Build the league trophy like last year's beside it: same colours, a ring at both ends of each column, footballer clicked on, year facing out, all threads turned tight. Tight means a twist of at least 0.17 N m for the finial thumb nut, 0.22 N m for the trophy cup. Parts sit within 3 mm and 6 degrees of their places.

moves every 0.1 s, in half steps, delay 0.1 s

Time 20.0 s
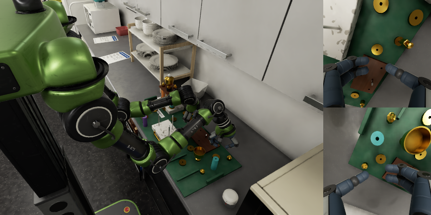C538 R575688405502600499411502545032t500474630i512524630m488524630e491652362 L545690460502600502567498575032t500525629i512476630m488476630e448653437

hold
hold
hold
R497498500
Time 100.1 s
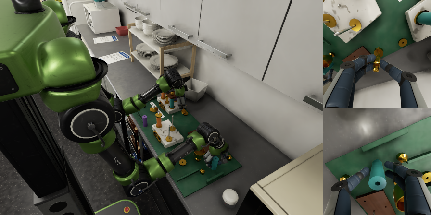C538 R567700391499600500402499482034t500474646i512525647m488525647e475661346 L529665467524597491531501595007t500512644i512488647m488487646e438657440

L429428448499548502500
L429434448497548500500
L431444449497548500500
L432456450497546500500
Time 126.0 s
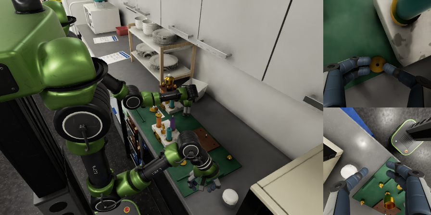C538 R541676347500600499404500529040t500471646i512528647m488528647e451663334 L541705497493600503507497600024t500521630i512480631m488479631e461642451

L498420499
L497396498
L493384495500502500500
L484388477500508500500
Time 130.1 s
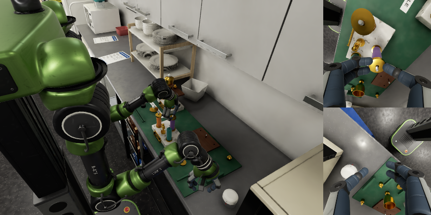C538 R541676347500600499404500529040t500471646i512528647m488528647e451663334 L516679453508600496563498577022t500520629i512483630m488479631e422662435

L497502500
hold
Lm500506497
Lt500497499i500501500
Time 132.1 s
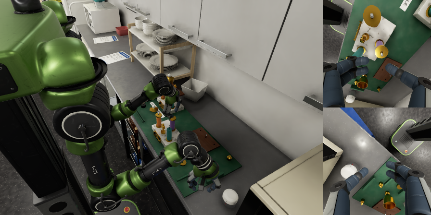C538 R541676347500600499404500529040t500471646i512528647m488528647e451663334 L518668442507600498564497577033t500526630i512476630m488476630e430660433

L523530380502502504500
L522546381502502504500
L522556384502504504500
L523560390
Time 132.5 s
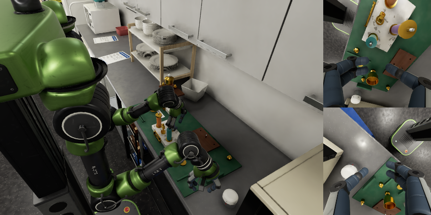C538 R541676346500600499404500529040t500471646i512528647m488528647e451663334 L522675424504600500565497576033t500526630i512476630m488476630e433659427

L521566393502502501500
L522572396502502501500
L519578403503502502500
L516584414
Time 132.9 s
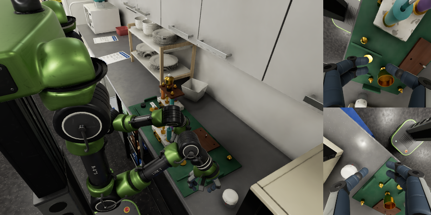C538 R541676346500600499404500529040t500471646i512528647m488528647e451663334 L526686407503600501566497575033t500526630i512476630m488476630e436657421

L510580436500502503500
L505566462
L500544483
L498522496500500500500
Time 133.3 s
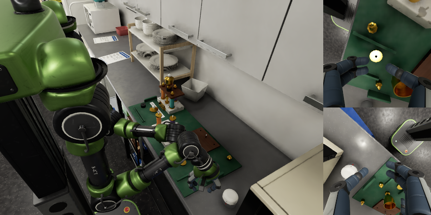C538 R541676346500600499404500529040t500471646i512528647m488528647e451663334 L528699398501600502566498575033t500526630i512476630m488476630e437656418

hold
hold
hold
L496522499
L494544501500502497500
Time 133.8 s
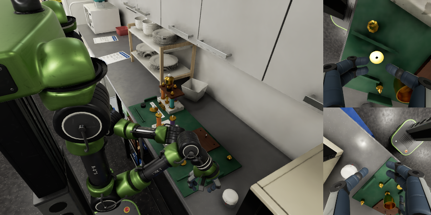C538 R541676346500600499404500529040t500471646i512528647m488528647e451663334 L528699398501600502566497575033t500526630i512476630m488476630e437656418

L493552503
L496540502
L496522502500500500500
hold
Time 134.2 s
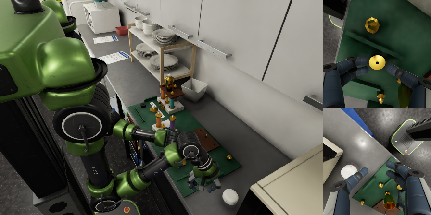C538 R541676346500600499404500529040t500471646i512528647m488528647e451663334 L528707398502600502567497574033t500526630i512476630m488476630e436657419

L497502500
hold
hold
Lt500495500i500505500m500505500
hold
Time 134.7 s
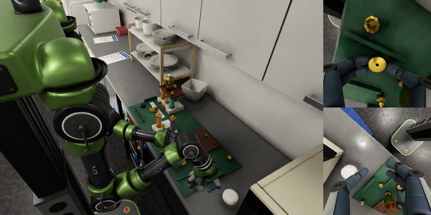C538 R541676346500600499404500529040t500471646i512528647m488528647e451663334 L528708398502600502567497574031t500525630i512476630m488476630e436657419

Lt500495500m500505500
Lt500495500i500505500m500505500
Lt500495500i500505500m500499500
Lt500498499i500501500m500501499
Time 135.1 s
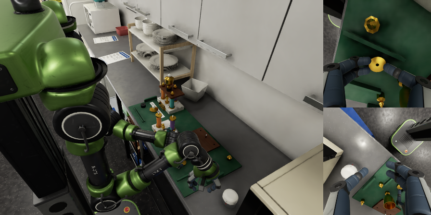C538 R541676346500600499404500529040t500471646i512528647m488528647e451663334 L528708398502600502567497574024t500521630i512480631m488480631e436657419

Lt500496497i500502498m500503498
Lt500494496i500504497m500505498
L497494500t500495497
L497482500
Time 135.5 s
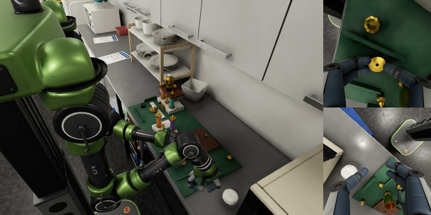C538 R541676346500600499404500529040t500471646i512528647m488528647e451663334 L528708398502600502567497574024t500521630i512480631m488479631e436657419

L493462510
L486440524500502500500t500494497
L476420544500504500500
L468406560500504500500
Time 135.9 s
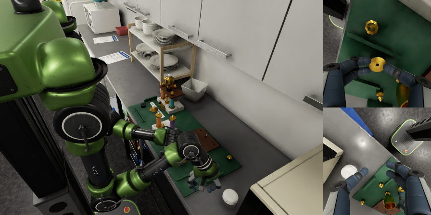C538 R541676346500600499404500529040t500471646i512528647m488528647e451663334 L526699401502600502568497574024t500521630i512480630m488479631e434658420

L461398573500506500500
L458396578500506500500
L456398581500508500500
L456402584
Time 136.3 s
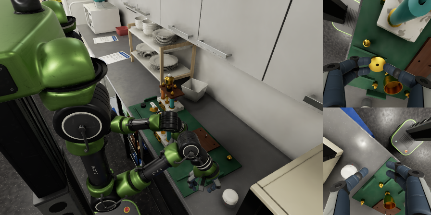C538 R541676346500600499404500529040t500471646i512528647m488528647e451663334 L521685412502600501570497572024t500521630i512480630m488479631e430660425

L454408587502508501500
L453418589502508501500
L458442578
L467476558500504500500
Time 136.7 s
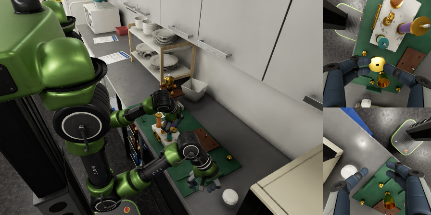C538 R541676346500600499404500529040t500471646i512528647m488528647e451663334 L514670426503600502573497568024t500521630i512480630m488479631e427660428

L479500534
hold
hold
L497502500503500500500
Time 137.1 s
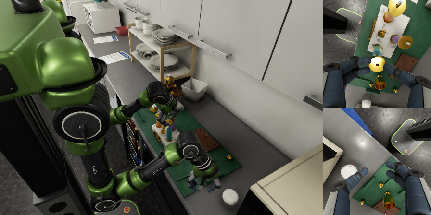C538 R541676347500600499404500529040t500471646i512528647m488528647e451663334 L511669432502600501574497568024t500521630i512480630m488479631e425661430

hold
hold
hold
R498488506 L499510502497500498500
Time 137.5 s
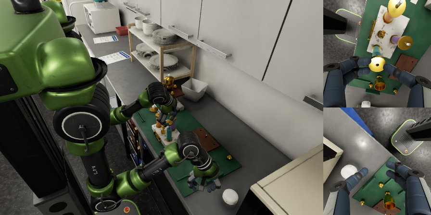C538 R541676346500600499404500529040t500471646i512528647m488528647e451663334 L511669432502600503574496568024t500521630i512480630m488479631e425661430

R500480517500496500500 L499522502495500497500
R508472545500490500500 L499528502
R515474576500480500500 L499528502
R523484606500472500500 L497530500
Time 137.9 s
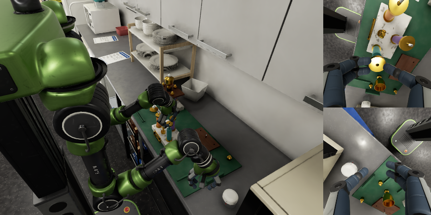C538 R542673352500600499403500525040t500471646i512528647m488528647e456664335 L511673432504600501574497568024t500521630i512480630m488479631e422662430

R530496625502468501500 L497534500
R532506637502466501500 L497532500
R532514639503464500500 L497528500
R531518641501464498500
